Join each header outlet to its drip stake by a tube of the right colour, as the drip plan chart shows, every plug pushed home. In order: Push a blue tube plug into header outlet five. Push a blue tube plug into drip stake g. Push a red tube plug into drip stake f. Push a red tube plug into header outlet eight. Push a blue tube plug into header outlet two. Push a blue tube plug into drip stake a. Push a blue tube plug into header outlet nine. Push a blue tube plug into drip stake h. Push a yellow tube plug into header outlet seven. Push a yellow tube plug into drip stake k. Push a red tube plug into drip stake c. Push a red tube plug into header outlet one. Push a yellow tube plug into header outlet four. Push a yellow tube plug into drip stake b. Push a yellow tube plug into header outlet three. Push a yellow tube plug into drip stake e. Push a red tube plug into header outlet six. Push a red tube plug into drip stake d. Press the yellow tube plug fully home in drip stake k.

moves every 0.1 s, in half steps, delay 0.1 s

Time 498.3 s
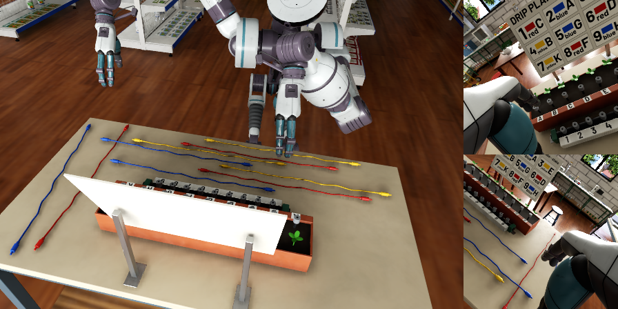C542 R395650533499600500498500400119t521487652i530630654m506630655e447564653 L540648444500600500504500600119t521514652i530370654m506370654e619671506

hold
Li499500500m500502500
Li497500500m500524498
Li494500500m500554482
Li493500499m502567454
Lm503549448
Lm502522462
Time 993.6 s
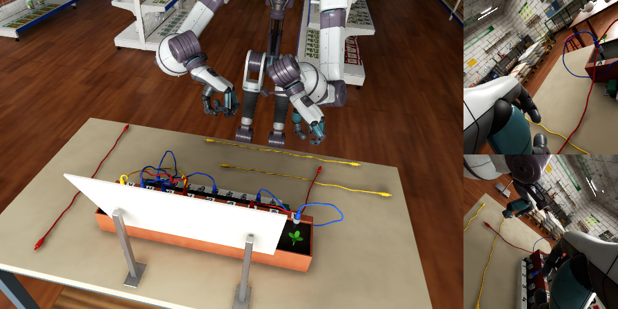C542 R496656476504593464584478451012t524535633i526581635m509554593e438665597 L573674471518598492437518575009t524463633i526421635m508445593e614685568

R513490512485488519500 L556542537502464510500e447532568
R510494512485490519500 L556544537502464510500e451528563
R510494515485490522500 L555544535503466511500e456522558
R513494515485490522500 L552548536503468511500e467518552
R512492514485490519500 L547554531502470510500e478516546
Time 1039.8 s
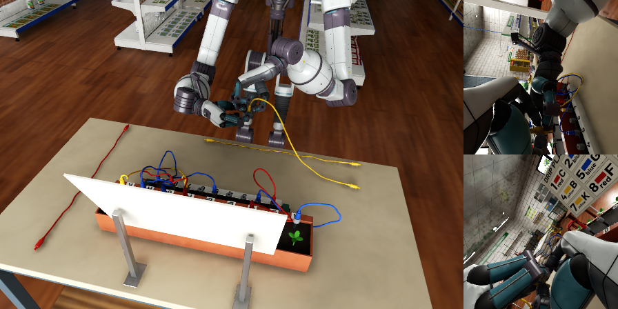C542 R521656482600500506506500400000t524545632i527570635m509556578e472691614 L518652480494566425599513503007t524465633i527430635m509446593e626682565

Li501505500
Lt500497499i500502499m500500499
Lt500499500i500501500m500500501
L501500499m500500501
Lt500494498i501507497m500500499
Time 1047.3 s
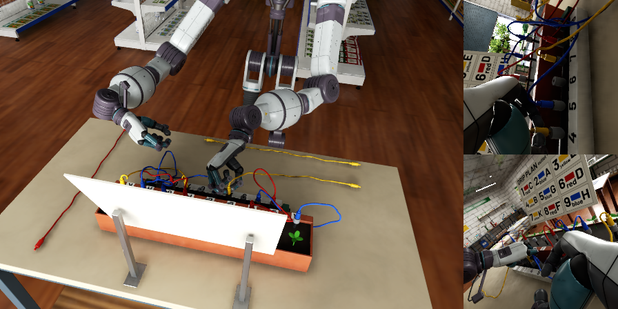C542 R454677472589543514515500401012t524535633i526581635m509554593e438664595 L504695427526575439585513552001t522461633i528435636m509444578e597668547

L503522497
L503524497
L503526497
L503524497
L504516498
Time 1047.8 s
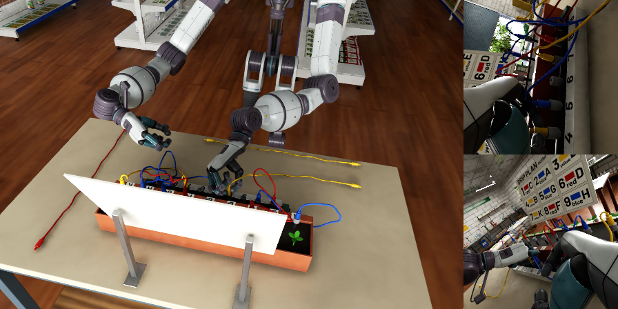C542 R454678472589543514515500401012t524535633i526581635m509554593e438664595 L504696427525575439584514552001t521461633i528435635m509444578e597669547

L504510498
L504506498
L503502500
L503498500
L503496500
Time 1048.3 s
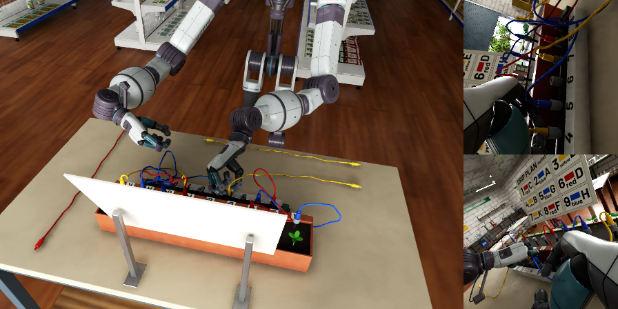C542 R454678471589543514515500401012t524535633i526581635m509554593e438664595 L504696427525575439584513552001t522461633i528435636m509444579e597669547

hold
hold
hold
hold
R506500503499500501500 Lt503484493i502514490m500501501
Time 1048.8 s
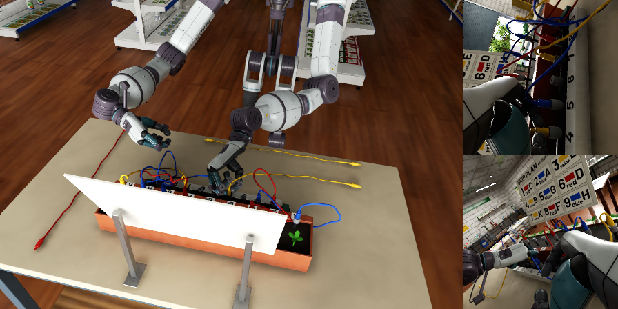C542 R454677471589543514515500401012t524535633i526581635m509554593e438664595 L504696427526575439584513552001t523461633i528435636m509444579e598669547

R513496501496498507500 Lt503490496i501504495m500502505
R524490501490494513500 Lt502498499i499491499m500502509
R534484502489492517500 Lt501502500i497486500m500499509
R540484505486490520500 L499498504i497486500m500499509
R540484502485490522500 L496496507i498491500m500500510
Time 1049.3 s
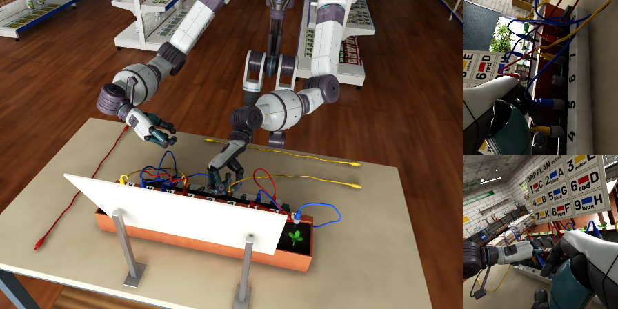C542 R460675472583553514520495402012t524535633i526581635m509554593e438664596 L504695427526575439584513552006t524462633i527425635m509445587e598669547

R540482502485490522500 L493488513i499498500m500500509
R541480500485490522500 L492478517i500501500
R541480503484490520500 L491460524m500500502
R543480505484490520500 L491446530501498501500m500501498
R541482503485492522500 L497434535504494504500
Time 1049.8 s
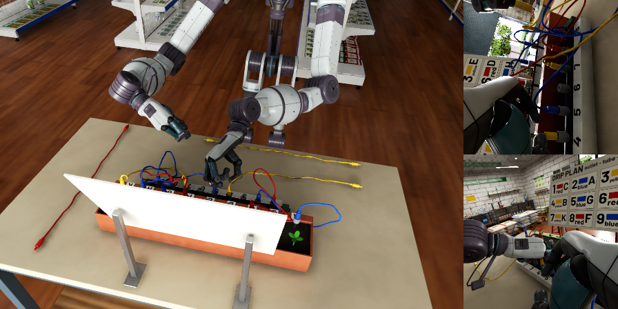C542 R470671472570571512531485406012t524535633i526581635m509554593e437665597 L502688432526575439585513552010t524463633i526420635m509445597e598669548

R542482502484490523500 L507430537509486508500m500501497e511488486
R544482503484490523500 L519436532513480512500m500500498e529474472
R544484503485490522500 L535444527516476515500e539470468
R544486503485490522500 L553458523516476515500e546478478
R543488505484490520500 L570474519516476515500e554494490
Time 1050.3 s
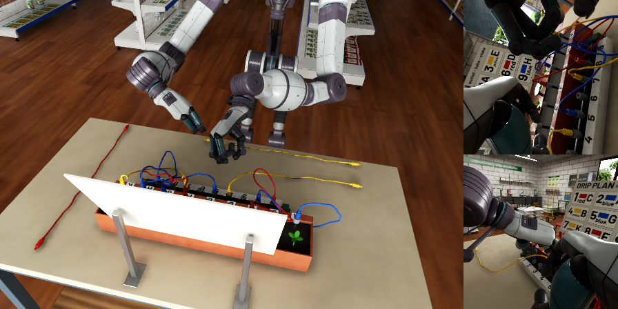C542 R481666473552585506543480412012t524535633i526581635m509554593e437664597 L507672441526583450574517565010t524463633i526420635m509446594e603666544

R541486503484490520500 L588488515514480514500e561508506
R543488505485490522500 L602498512512482511500e566516518
R544486503485490522500 L609502507510482510500e568516524
R544486503485490522500 L611504509512482511500
R544490503485490522500 L612508510513484510500
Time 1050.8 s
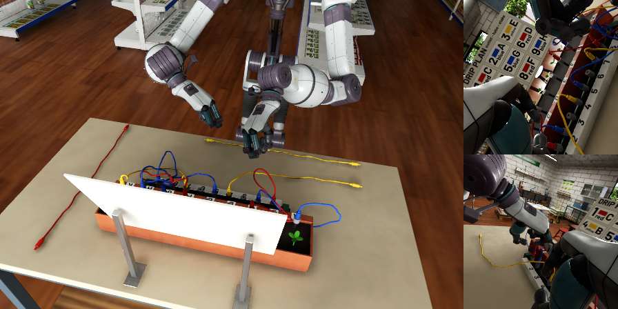C542 R491663473534594496555477420012t524535633i526581635m509554593e437664596 L532670446523590463560517578010t524463633i526420635m509446593e620668546

R543490505485490522500 L611506509510484510500
R543488505484490520500 L609506507510484510500
R544488506482490522500 L611506509510484510500
R544488506484490523500 L611504509510484510500
R543488505485490522500 L611506509512484508500
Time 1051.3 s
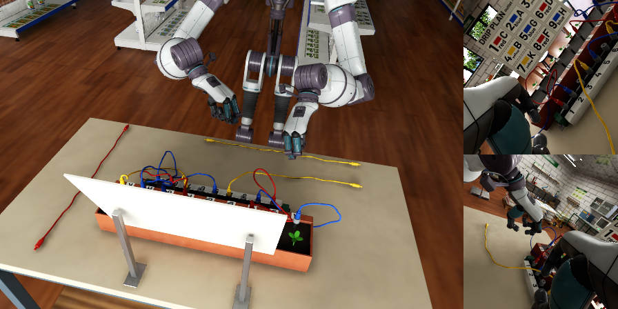C542 R502660474515597483567478429012t524535633i526581635m509554593e438663594 L561672449518595475546515587010t524463633i526420635m509446593e638671555

R543490505485490522500 L608508509512484508500
R543492505485490522500 L608512509510484510500e564496534
R543490505485490522500 L606516510510484510500
R543490505485490522500 L605524509510484510500
R543492505484490523500 L602536509510484510500
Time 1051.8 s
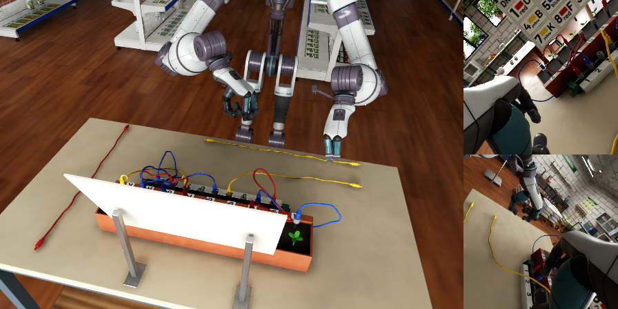C542 R512657475497595470577483439012t524535633i526581635m509554593e440661590 L590675452512598486532510594010t524463633i526420635m509446593e655671564

R543492505484490523500 L602542509510486510500
R543490505485490522500 L602542509510486510500
R543490505485490522500 L599542509509486508500
R543492505485490522500 L596546509509486508500
R541492506485490522500 L588552509509486508500
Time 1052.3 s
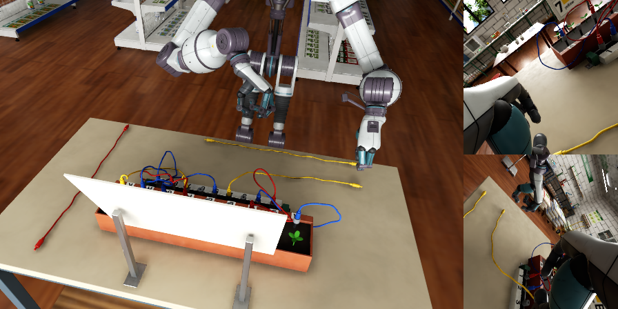C542 R523654475481587455585491448012t524535633i526581635m509554593e443660585 L616686455504600495519504598010t524463633i526420635m509446593e669671577

R538492503485492522500 L567558505506490506500
R535492503485492519500 L544564503503494503500
R527496504489494514500 L520558502
R516498501495496509500 L504542501
R507498501497498503500 L499522501
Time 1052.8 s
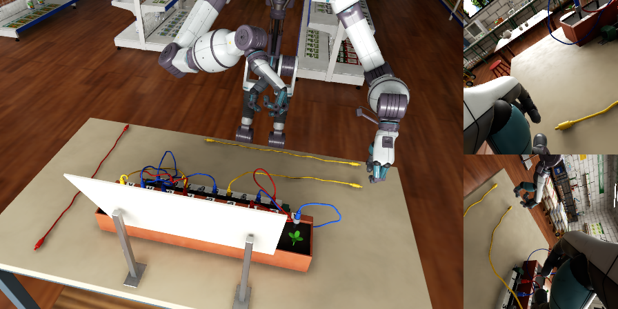C542 R532652476471577444589500454012t524535633i526581635m509554593e446659581 L630701456499600500512500599010t524463633i526420635m509446593e674673586

hold
R500500500
hold
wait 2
L491506497500504500500
L481514493500508500500
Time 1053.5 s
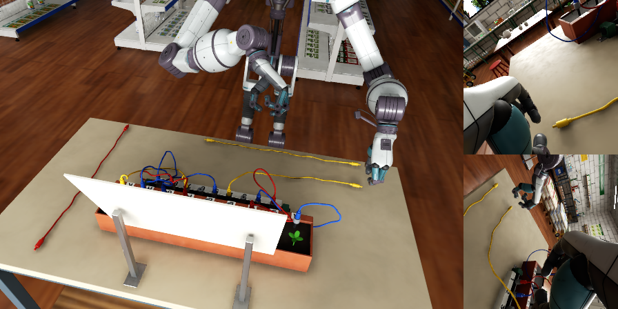C542 R532652476471577443589500455012t524535633i526581635m509554593e447658580 L629703456500600499512501599010t524463633i526420635m509446593e673674587

L473524491500512500500
L467530488500514500500
L474530492500512500500
L486526495500508500500
L493524499
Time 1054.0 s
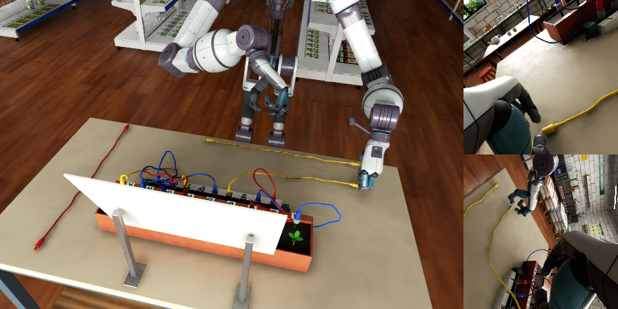C542 R532652476471577443589500455012t524535633i526581635m509554593e447658580 L623710454500600500523500597010t524463633i526420635m509446593e670674584

L497522500
L500516500
L500512500
hold
hold
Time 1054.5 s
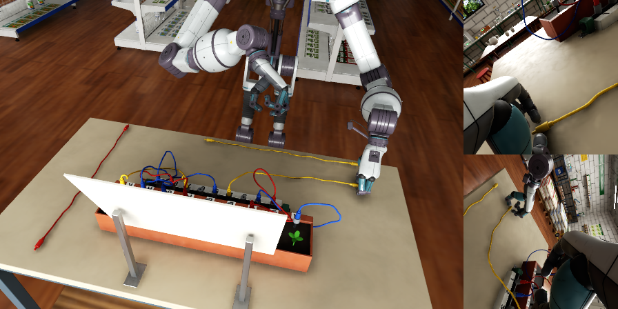C542 R532652476471577443589500455012t524535633i526581635m509554593e447658580 L622714454500600500524500597009t524463633i526421635m509446593e669675585

Lt500499500i500501501
Lt500495500i500504501
hold
Li500504501
Lt500497500i500504501
Li500504501
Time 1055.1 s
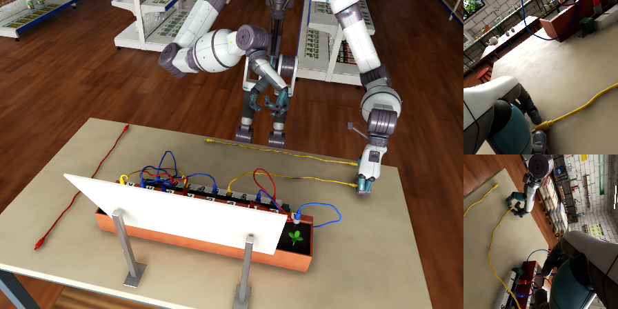C542 R532652476471577443589500455012t524535633i526581635m509554593e446658580 L622714454500600499524501597003t524459633i527425635m509446593e669675585

Lt500497500i500505501
Lt500501499i500501500
Lt501496497i501504498m500500498
Lt502491495i502508495m500501496
Lt502487494i502511494
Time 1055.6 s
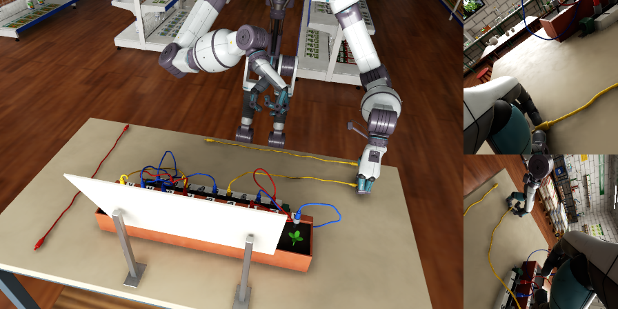C542 R532652476471577443589500455012t524535633i526581635m509554593e446658580 L622714454500600499524501597000t524457633i527429634m509446592e669675585

Lm500500496
Lt502488495i502511495m500500496
Lm500500496
Lm500500496
Lm500500496
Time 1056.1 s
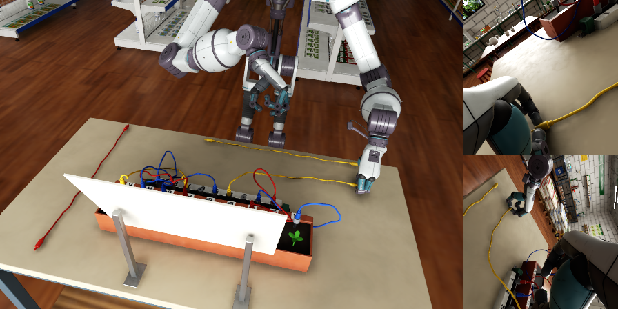C542 R532652476471577443589500455012t524535633i526581635m509554593e447658580 L622714454500600499524501597000t524455632i528429634m509446586e669675585

hold
Li502512494m500500496
hold
hold
R507498501 L500496500m500499498
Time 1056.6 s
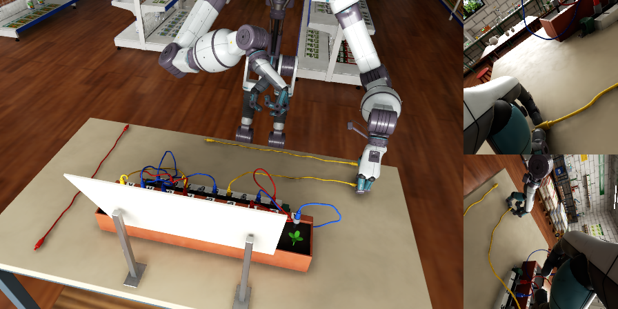C542 R532652476471577443589500455012t524535633i526581635m509554593e447658580 L622714454500600499524501597000t524455632i528430634m509446580e669675585

R516494504 L499488501501500501500
R528490508 L494468503502500504500
R538486509 L490452504503502508500
R547484512 L486444506506502517500
R550484512 L483444509509502525500
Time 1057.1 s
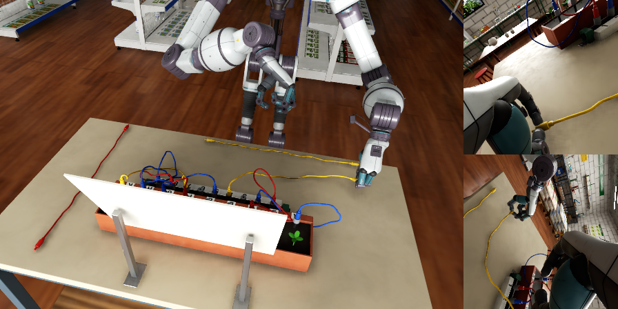C542 R539649477471577443589500455012t524535633i526581635m509554593e450658578 L620706455495600501524500597000t524455632i528430635m509445579e670674584

R550484512 L482446510512504531500
R550484512 L479450510514504535500
R550482512 L479452510515504536500
R550484512 L480454512515504536500
R550482512 L479454510515504536500
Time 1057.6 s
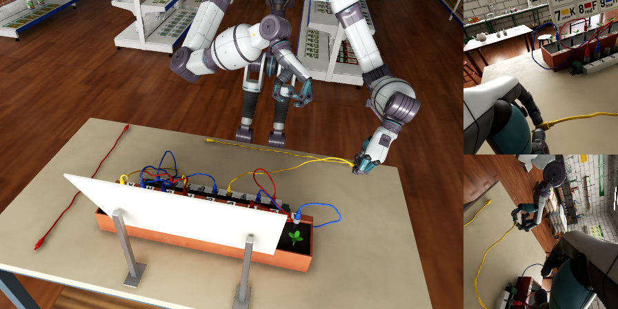C542 R552645481471577443589500455012t524535633i526581635m509554593e460658571 L614692458467594512528497596000t524455632i528430635m509445579e670673581

R550484512 L478454512514504538500
R551482513 L475458512512504536500
R550482512 L473464513514506535500
R550482512 L472466515514506535500
R550484512 L472468515515504536500
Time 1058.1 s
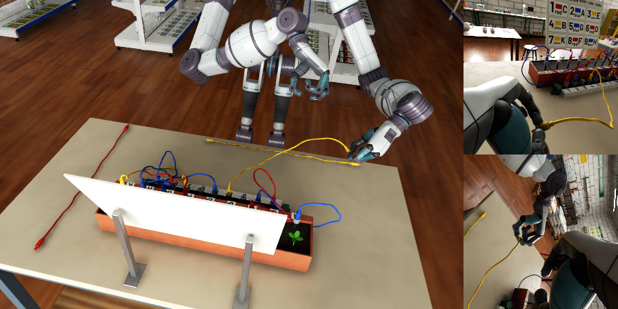C542 R566640484471577443589500455012t524535633i526581635m509554593e470656565 L606680462440576525533496594000t524455632i528430635m509445579e666675579

R550484512 L468470516515504536500
R548484510 L468470516514504535500
R543490505 L468470516514504535500e458524501
R535498498 L468470516512504536500
R525508488 L466470518512504536500
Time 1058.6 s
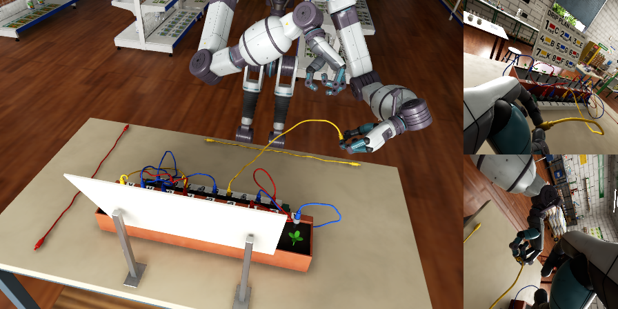C542 R578636486471577443589500455012t524535633i526581635m509554593e481654559 L597670467420549535538496592000t524455632i528430635m509445579e657680579

R516514480 L468468516514504535500
R514520477 L466472515515506536500
R514522474500498500500 L465472516515506536500
R512522473 L466472518512504534500
R511520474 L471474516511504529500
